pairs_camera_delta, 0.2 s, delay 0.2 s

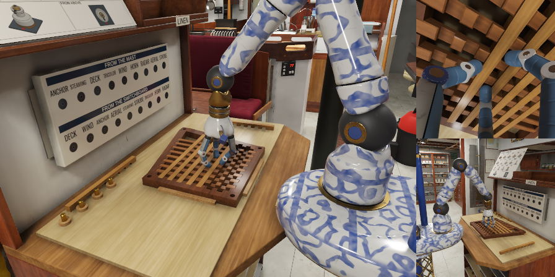R 30 65 888, -1 89 45, -91 -19 36, 40, tips 0 -14 146, 31 17 146, -30 17 147. Base. Camera 487, -2 -90 -43

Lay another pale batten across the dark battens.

position x=+13 y=-43 z=+36 rotation rx=+0.3 ry=+11.8 rz=+5.0 grip=+2 thumb thumb_x=+0 thumb_y=-1 thumb_z=+1 index index_x=+0 index_y=+1 index_z=+0 middle middle_x=-1 middle_y=+1 middle_z=-1 | base forward=+0 left=+0 turn_left=+0.0
